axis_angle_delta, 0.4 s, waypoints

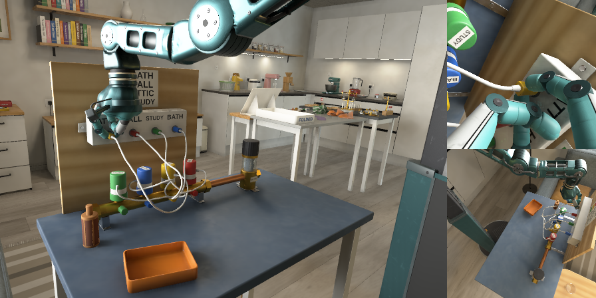R 487 -465 217, 26 -50 -82, 38 -73 57, 21, tips 0 30 107, 12 7 149, -12 7 150. Base. Camera 388 324 395, -23 -94 -25, -97 22 6

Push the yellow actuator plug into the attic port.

position: -0.1 0.4 0.1; rotation: -0.78 -0.61 -0.16 0.8; gripper: 0.7; thumb: 0.0 0.0 -0.1; index: -2.0 -1.2 -1.4; middle: 2.1 -1.3 -1.5
base: 0.0 0.0 -0.1
